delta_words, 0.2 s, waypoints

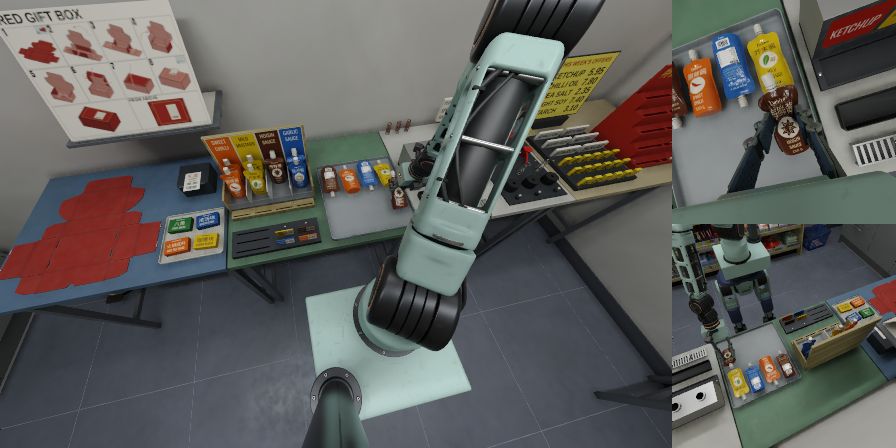R 241 680 558, -6 92 39, 99 0 16, 37. Base. Camera 758, 0 87 50, 100 0 0

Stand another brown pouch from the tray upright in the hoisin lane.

R left 3 up 4 away 11 tipaway 5 tipleft 1 close 1 B500500500
